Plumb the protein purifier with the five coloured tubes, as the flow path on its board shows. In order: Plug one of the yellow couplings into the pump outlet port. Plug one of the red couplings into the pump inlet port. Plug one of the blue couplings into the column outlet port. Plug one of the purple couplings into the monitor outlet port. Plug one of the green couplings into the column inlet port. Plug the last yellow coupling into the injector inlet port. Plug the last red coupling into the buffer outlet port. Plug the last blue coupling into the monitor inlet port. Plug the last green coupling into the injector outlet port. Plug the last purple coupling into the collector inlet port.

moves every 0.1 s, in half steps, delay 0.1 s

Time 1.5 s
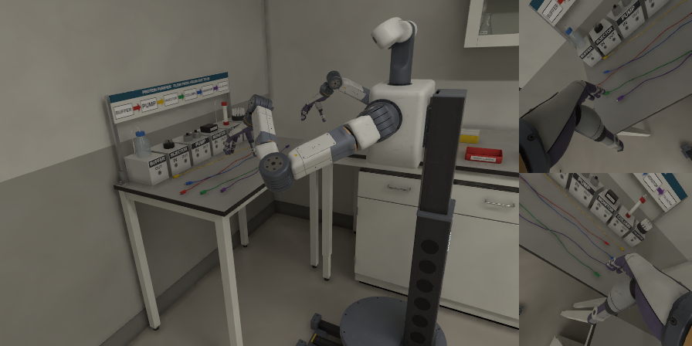C522 R560608698500600500415500552096t515488623i521606624m504606625r487607622l472604602e655597694 L474611587500600500586500448096t515512623i521394624m504394625r487393622l472396602e504601501

hold
Lm500502500
Li498500500m500519499r500511501l500502501
Li496500500m500544485r500542494l502524507
Li495500500m502555462r502563467l506554496
Lm502541456r503551448l507561468
Li498500500m502518469l505539455
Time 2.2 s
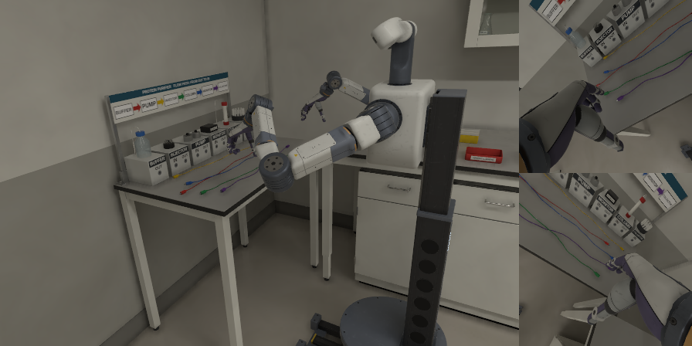C522 R560608698500600500415500552096t515488623i521606624m504606625r487607622l472604602e655597694 L474611587500600500586500448076t515512623i517395624m505447599r488449603l476437606e504601501

Ll501512464
Lm500501494l500500486
Lm500500495r500499495l501500495
Rm500498500 Ll501499497
Ri498500500m500481499r500489501l500498501 Lr500500498l501500498
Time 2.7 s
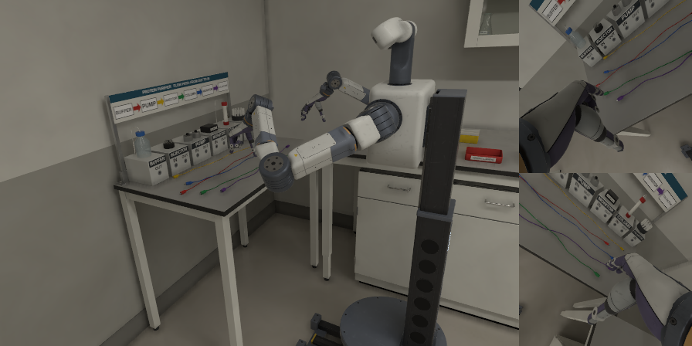C522 R560608698500600500415500552096t515488623i521606624m504606625r487607622l472604602e655597694 L474611587500600500586500448072t515512623i516395624m506457575r490460568l479462562e504601501

Ri496500500m500456485r500458494l502476507 Lr500500499l500499499
Ri495500500m502445462r502437467l506446496 Ll500499499
Rm502459456r503449447l507439468
Ri498500500m502482469r502477457l505461455
Rl501489465
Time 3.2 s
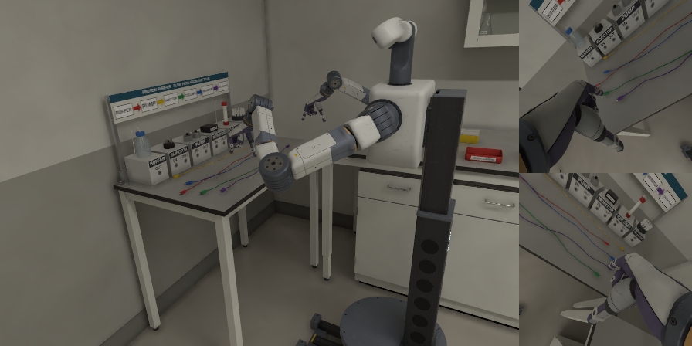C522 R560608698500600500415500552072t515488623i516604624m506545585r490540580l478541587e655597694 L474611587500600500586500448072t515512623i516395624m506457574r490460566l479461560e504601501

Rm500499494r500500496l500501484
Rt500501500i500499500m500500495r500500495 Lt500499500i500501500
Rt500511501i500489501l501500497 Lt500488501i500511501
Rt500514501i500488501 Lt500488501i500512501
Rt500514499i499485495 Lt500487499i500515495
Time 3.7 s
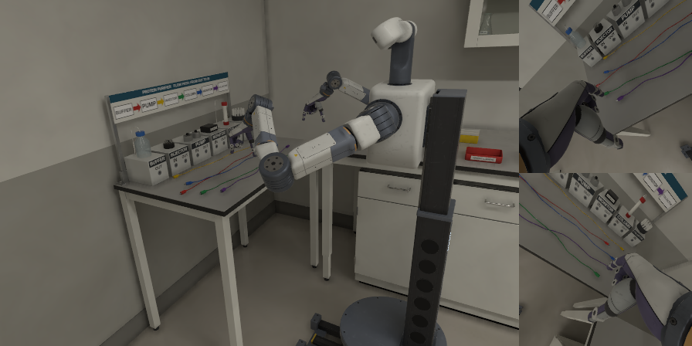C522 R560608698500600500415500552062t515494624i516598625m506544574r490540567l479539561e655597694 L474611587500600500586500448061t515505624i516402625m506457574r490460566l479461560e504601501

Rt500511493i500486488 Lt500489493i500514487
Rt501513485i501487483 Lt500487486i500514484
Rt500510485i501490488 Lt501489484i501511488
Rt501511489i501490494 Lt501488489i501510495
Rt501511495i501490499 Lt501488495i501509499
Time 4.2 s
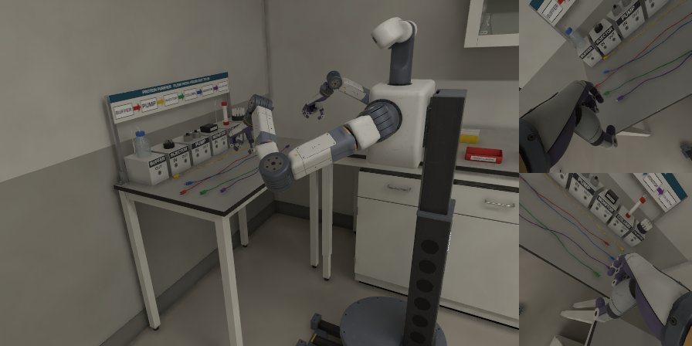C522 R560608698500600500415500552030t516515610i516576608m506544574r490540566l479539560e655597694 L474611587500600500586500448030t516486610i516424608m506457574r490460566l479461560e504601501

Rt501510498i501495500 Lt501490498i501505499
Rt500503499i500495500 Lt500497499i500505499
Ri500497500 Li500503500
Rt500499500
Rt500503500i500499500 Lt501498500
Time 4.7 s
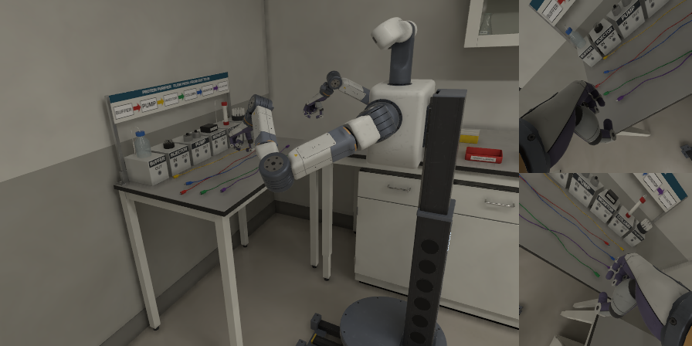C522 R560608698500600500415500552017t517523606i517567608m506543574r490540566l479539560e655597694 L474611587500600500586500448017t517476606i517433608m506457574r490460566l479461560e504601501

Rt501504500 Lt501496500
Rt500505498i501494497m500500499r500501498l500500499 Lt500494498i501507497m500500499r500500499l500500499
Rt500501500i500499500m500500501r500501500 Lt500499500i500501500m500500501r500500499l500501500
Rt500505499i501494498m500500499r500501498l500501498 Lt500500501i500499500m500500501r499500500
Rt500499501i499503501m500500501r500500501l500500501 Lt500501501r500500501l500500501
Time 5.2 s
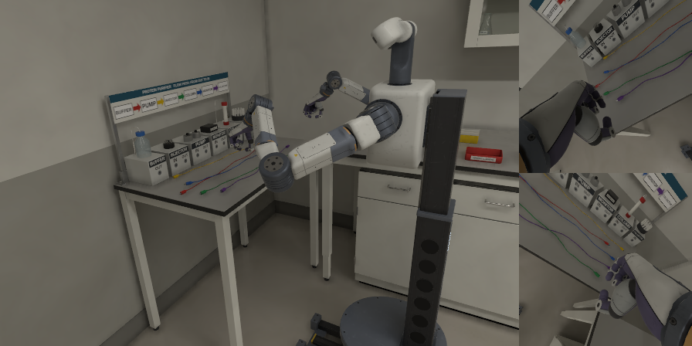C522 R560608698500600500415500552011t517528606i518564607m506543574r490540566l479539559e655597694 L474611587500600500586500448011t517472606i518436607m506457574r490460566l479461559e504601501

Rl500500501
hold
hold
hold
R500510500e500512500 L500510500e500510500
R500528500e500528500 L500528500e500528500
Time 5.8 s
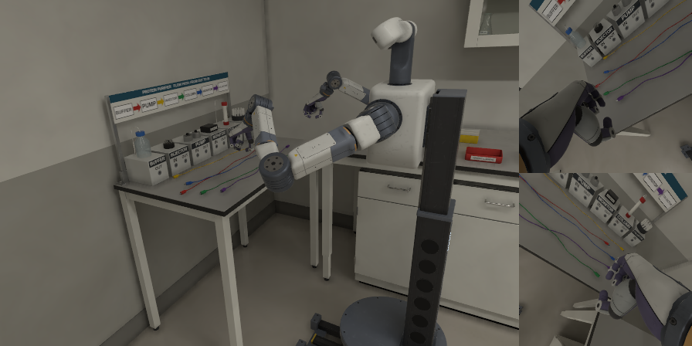C522 R560608698500600500415500552013t517527606i517567607m506543574r490540566l478539560e655597694 L474611587500600500586500448013t517473606i518434607m506457575r490460567l479461560e504601501

R500546500e502544499 L500548500e502544499
R500556500e506546498 L500556500e501550498
R500554500e504546499 L500554500e501550498
R500550500e502546499 L500550500e500548500
R500540500e496546501 L500540500e499544502
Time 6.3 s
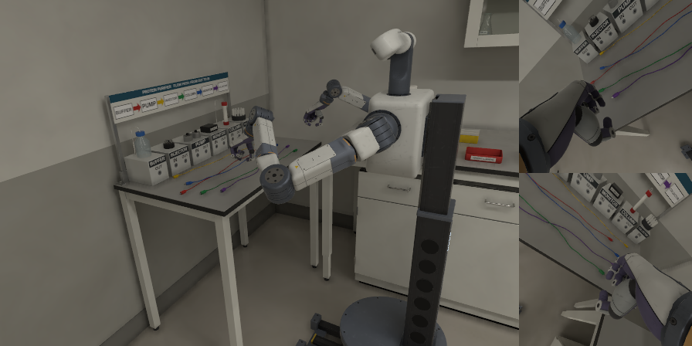C522 R560619698500600500415500552013t517527606i517567608m506543574r490540566l478539560e655606694 L474623587500600500586500448013t517473606i518434607m506457575r490460567l479461560e505611500

R500526500e492538502 L500526500e497534505
hold
hold
hold
hold
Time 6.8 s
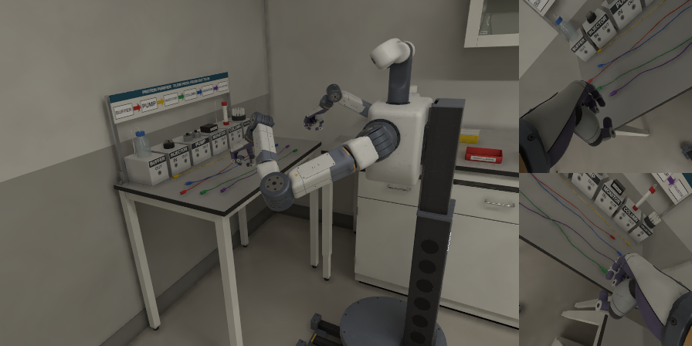C522 R560623698500600500415500552013t517527606i517567608m506543574r490540566l478539560e654613694 L474627587500600500586500448013t517473606i518434607m506457575r490460567l479461560e504617501

R500502500
hold
B501500496
B502500489
B504500480
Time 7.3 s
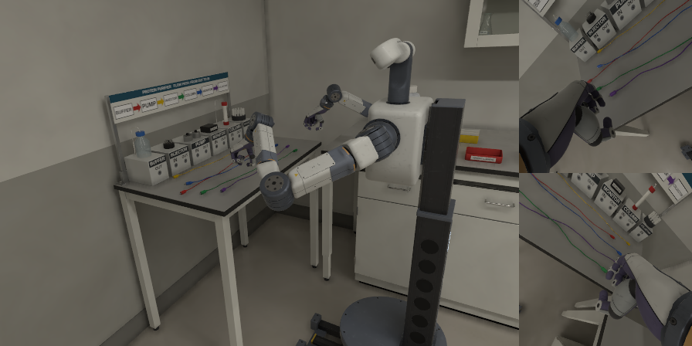C522 R561623698500600500415500552013t517527606i517567608m506543574r490540566l478539560e655613694 L474627588500600500585500448013t517473606i518434607m506457575r490460567l479461560e504617501

B506500472
B508500465
B510501458
B512501451
B514501444
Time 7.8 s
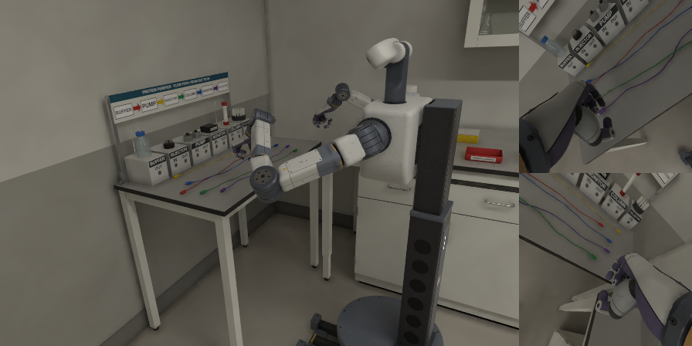C522 R575624707500600500422500562013t517527606i517567608m506543574r490540566l478539560e666613692 L475627608500600500578500438013t517473606i518434607m506457575r490460567l479461560e496617516

B515502438
B516503434
B518504428
B519506424
B520507420
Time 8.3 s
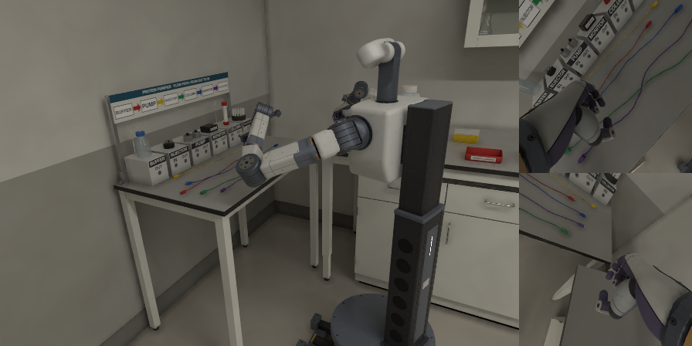C522 R604623719500600500438500579013t517527606i517567608m506543574r490540566l478539560e688613683 L484627645500600500562500421013t517473606i518434607m506457575r490460567l479461560e483617550

B521508417
B521510415
B521512412
B521514412
B520515411
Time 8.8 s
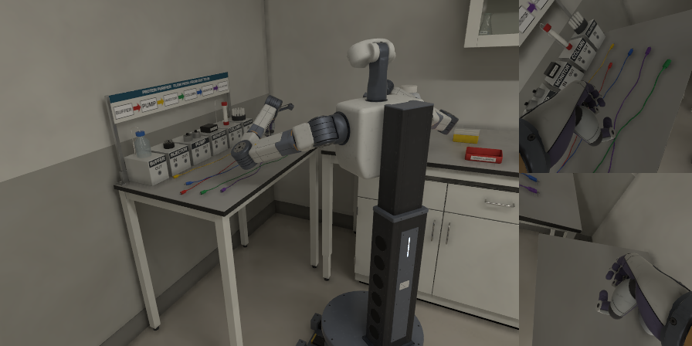C522 R641624721500600500465500594013t517527606i517567608m506543574r490540566l478539560e711613663 L504627688500600500535500406013t517473606i518434607m506457575r490460567l479461560e476617596

B519516412
B517516414
B516517416
B514517418
B512517422
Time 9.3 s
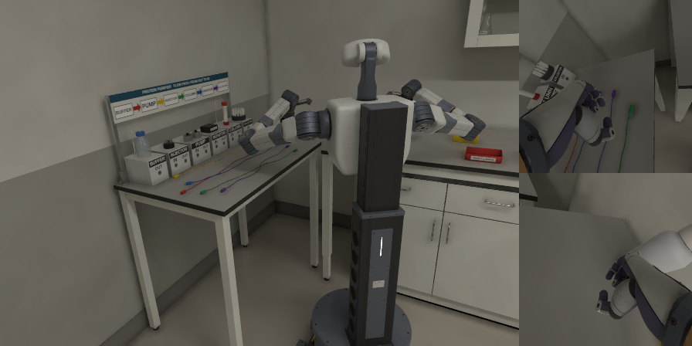C522 R675624710500600500495500600013t517527606i517567608m506543574r490540566l478539560e724613633 L535627720500600500505500400013t517473606i518434607m506457575r490460567l479461560e480617642

B510517425
B509516431
B508514435
B506513440
B504512447
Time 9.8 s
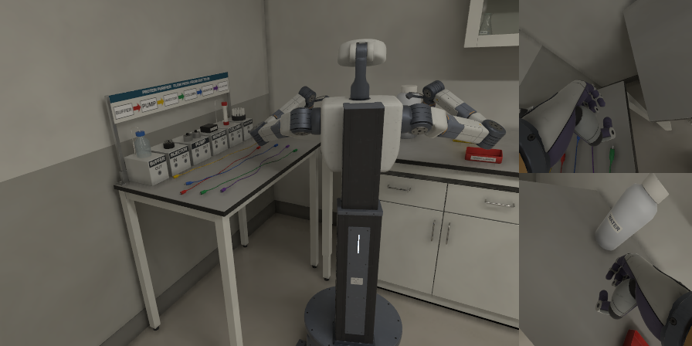C522 R699624690500600500521500598013t517527606i517567608m506543574r490540566l478539560e727613603 L565627735500600500479500402013t517473606i518434607m506457575r490460567l479461560e493617675

B503511454
B502509461
B502507468
B502505475
B501503483
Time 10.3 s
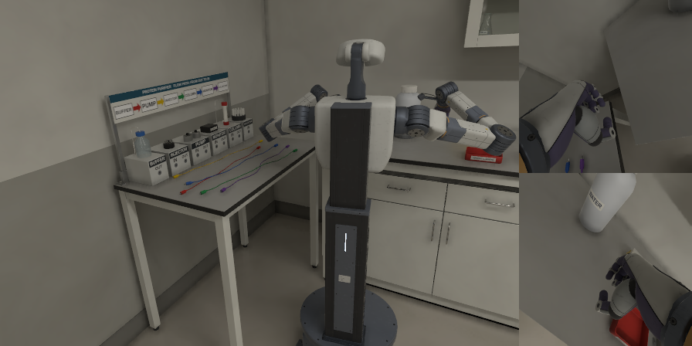C522 R709623675500600500535500594013t517527606i517567608m506543574r490540566l478539560e724613583 L584627739500600500465500406013t517473606i518434607m506457575r490460567l479461560e505617692

B500502491
hold
hold
hold
hold
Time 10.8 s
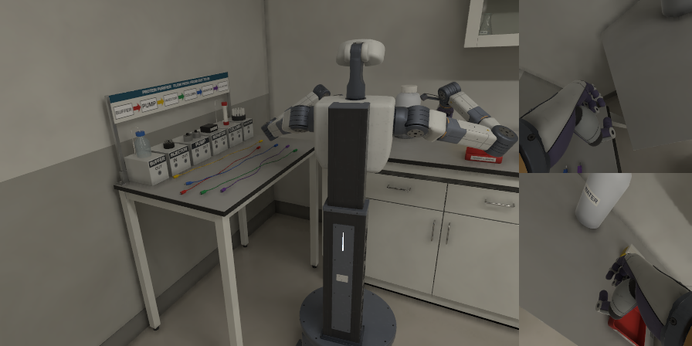C522 R710623673500600500537500593013t517527606i517567608m506543574r490540566l478539560e723613579 L587627739500600500463500407013t517473606i518434607m506457575r490460567l479461560e507617695

hold
hold
hold
hold
hold
hold
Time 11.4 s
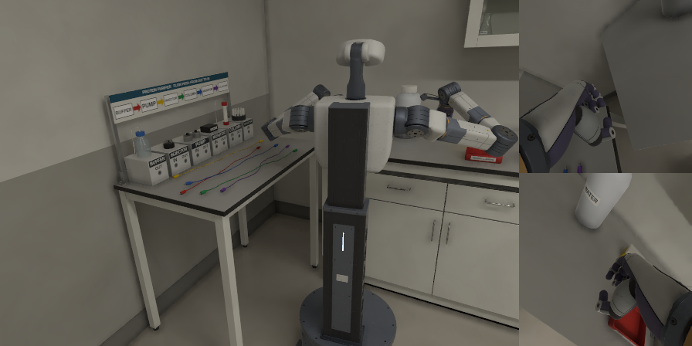C522 R711624673500600500537500593013t517527606i517567608m506543574r490540566l478539560e723613579 L587627740500600500463500407013t517473606i518434607m506457575r490460567l479461560e507617695

L499500504502502501500
L496502514506504500500
L492502523509506502500
L489504532514508504500e492508494
L485504542519510507500e494510493
L481504551524512510500e489514491
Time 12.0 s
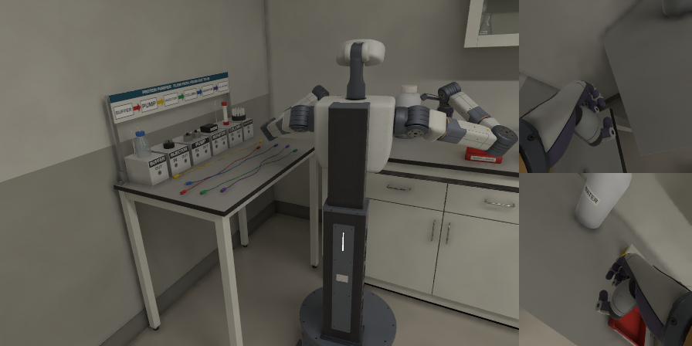C522 R711624673500600500537500593013t517527606i517567608m506543574r490540566l478539560e723613579 L586627744499600506460504409013t517473606i518434607m506457575r490460567l479461560e506617694

L474504560529514513500e484512488
L465502566534516517500e481514485
L457502573538518522500e479514483
L448500580542520530500e476514482
L443500583546522537500e475516480
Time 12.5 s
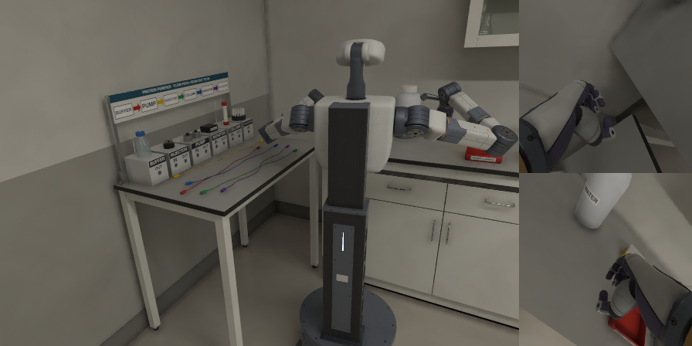C522 R711624673500600500537500593013t517527606i517567608m506543574r490540566l478539560e723613579 L578628759489595530447520417013t517473606i518434607m506457575r490460567l479461560e503620692

L433496584550522544500e473516479
L424492584553522553500e472516477
L418486582556522563500e470514475
L415482574556522571500e469512473
L413480567557522581500e467512472
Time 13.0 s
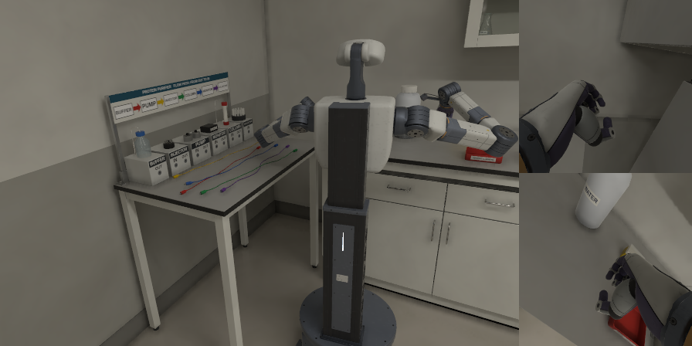C522 R711623673500600500537500593013t517527606i517567608m506543574r490540566l478539560e723613579 L561625781466565568424524439013t517473606i518434607m506457575r490460567l479461560e497624687

L413476560558522592500e466512470
L419476551558522600500e468512470
L428476538556522609500e468510468
L443472525559522618500e466504470
L470454513565526625500e468494476
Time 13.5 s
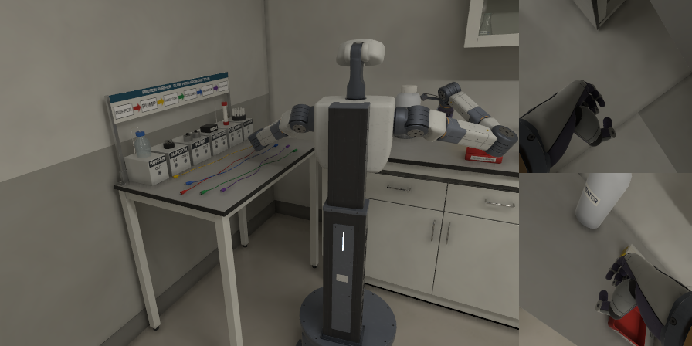C522 R711624673500600500537500593013t517527606i517567608m506543574r490540566l478539560e723613579 L541617796458493591411481458013t517473606i518434607m506457575r490460567l479461560e489626680

L513438496568532620500e473482487
L547434482566538614500e476470495
L564452471558540608500
L567476466551538606500
L560502462545538606500
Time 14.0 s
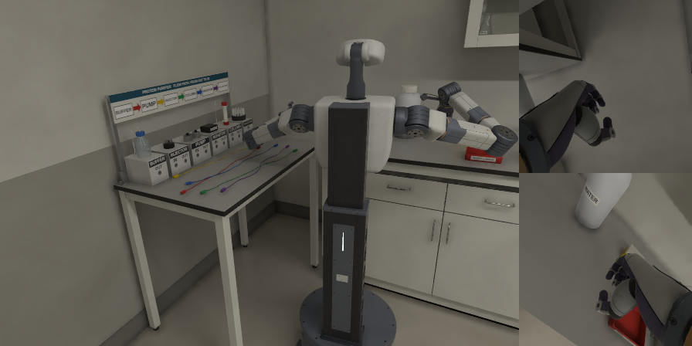C522 R711624673500600500537500593013t517527606i517567608m506543574r490540566l478539560e723613579 L546602794522433571446431452013t517473606i518434607m506457575r490460567l479461560e482622677

L546528464539536605500e484464503
L524552468533532605500e484466501
L501572475524528605500e485468500
L475582480520524605500e485468500
L451586487513520602500e484466496
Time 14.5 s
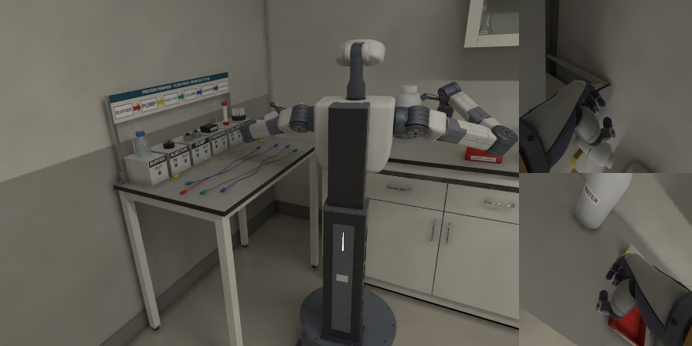C522 R711624673500600500537500593013t517527606i517567608m506543574r490540566l478539560e723613579 L558611784587467537498423437013t517473606i518434607m506457575r490460567l479461560e478613677

L429586491508516600500e486470496
L405578496505512596500e486472494
L391570496501506589500
L382558497497502584500
L378544496496500578500
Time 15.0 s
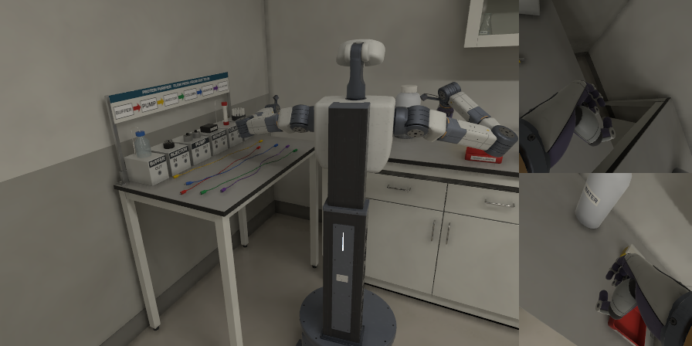C522 R711624673500600500537500593013t517527606i517567608m506543574r490540566l478539560e723613579 L540634781588541525545446429013t517473606i518434607m506457575r490460567l479461560e474606676

L376530496494496573500
L377520494494494566500
L385510492494492558500
L397502490492492552500
L407496489492490546500
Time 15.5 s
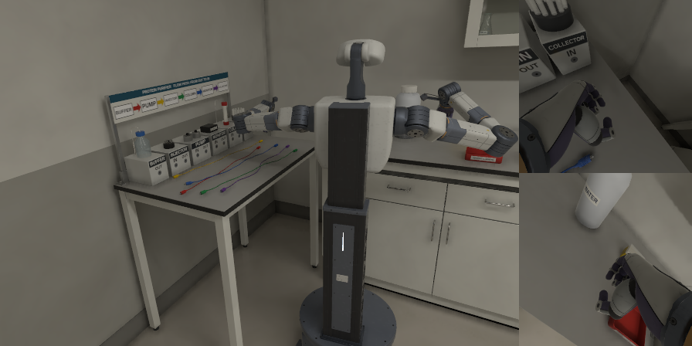C522 R711624673500600500537500593013t517527606i517567608m506543574r490540566l478539560e723613579 L509643780549584524571478433013t517473606i518434607m506457575r490460567l479461560e472601674

L422494489494492537500
L435494490494492531500
L448492492497494524500
L465492494497496518500
L478496496498496509500
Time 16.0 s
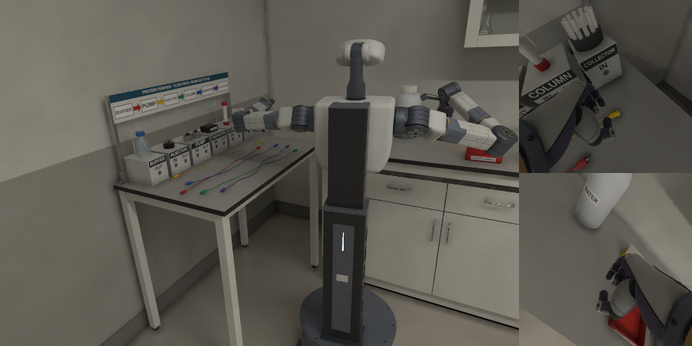C522 R711624673500600500537500593013t517527606i517567608m506543574r490540566l478539560e723613579 L489642777520596521579497438013t517473606i518434607m506457575r490460567l479461560e470599673

hold
hold
hold
L502510501
L506522505500502500500
L510544512498504501500
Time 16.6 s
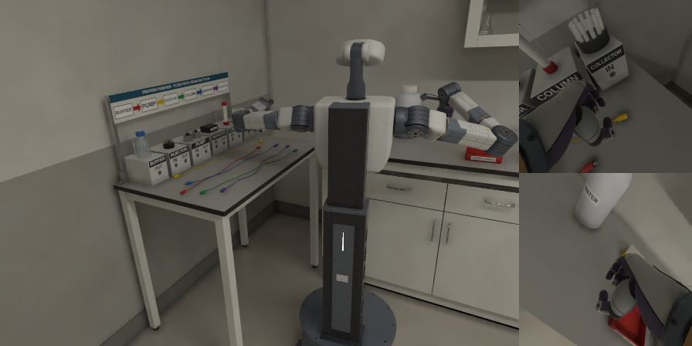C522 R711624673500600500537500593013t517527606i517567608m506543574r490540566l478539560e723613579 L486642777516596521580500440013t517473606i518434607m506457575r490460567l479461560e470599673

L513560517498506501500
L515572516500506500500
L512572513
L506556507500502500500
L502538501
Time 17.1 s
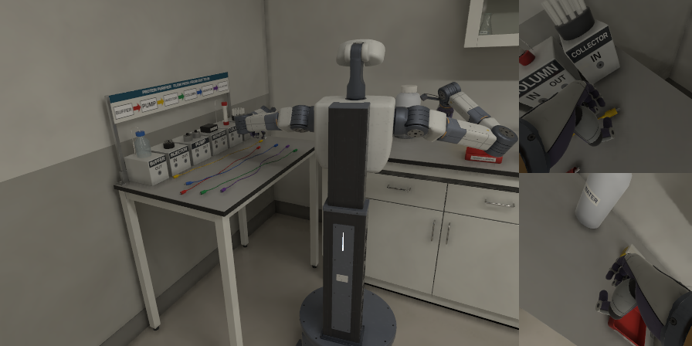C522 R711624673500600500537500593013t517527606i517567608m506543574r490540566l478539560e723613579 L489655780517597520578500437013t517473606i518434607m506457575r490460567l479461560e473603675

L500518500
hold
hold
hold
L501498502
L501496502
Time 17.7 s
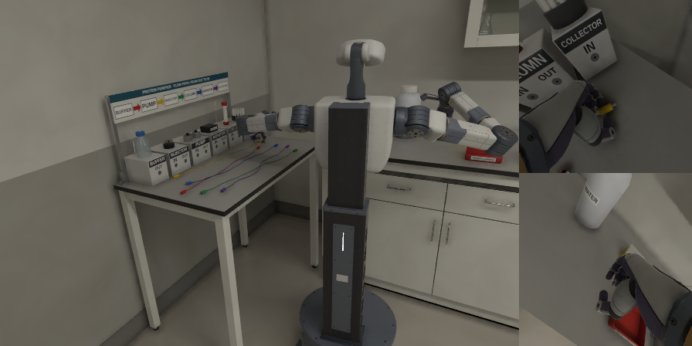C522 R711624673500600500537500593013t517527606i517567608m506543574r490540566l478539560e723613579 L489660780516597519577500437012t517472606i518434607m506457575r490460567l479461560e474605676

hold
L500500500
hold
hold
Lt500495500i500505500
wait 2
